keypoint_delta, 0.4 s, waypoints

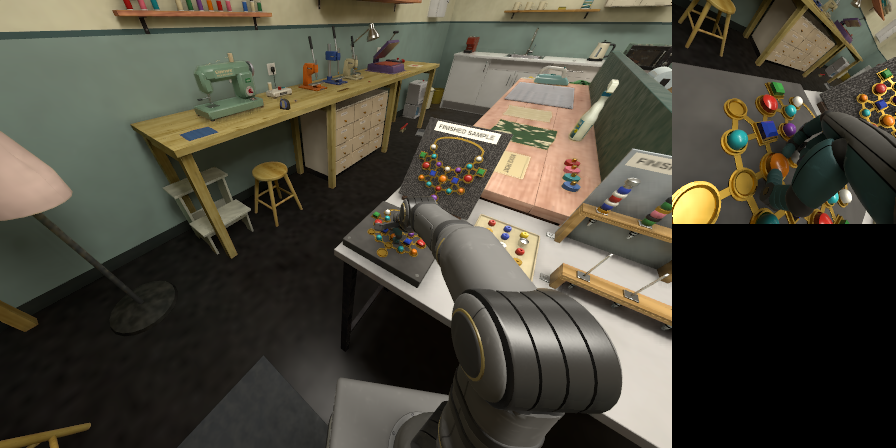R 179 490 475, 0 100 0, 15 0 99, 9, tips 15 23 91, 15 53 92, 6 37 53. Base. Head 8 42. Camera 527, 0 68 74, 100 0 0

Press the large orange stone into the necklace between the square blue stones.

R500516499500500509498500491t502522487i505478485m500499500 B500500500
